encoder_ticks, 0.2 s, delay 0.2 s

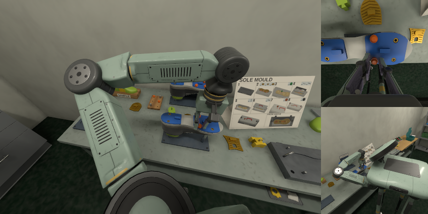R joints -26 112 65 127 57 95 97, 457 -231 991, 0 1 -100, -41 -91 -1, 22. Torso joints 618. Base. Head -12 45. Camera 235 -17 1350, 69 -15 -71, -21 -98 0
1748,3323,2786,3494,2700,3133,3154,22,618,0,0,2048,1912,2559

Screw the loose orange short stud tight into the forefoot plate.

1782,3258,2760,3495,2731,3196,3179,0,618,0,0,2048,1911,2559
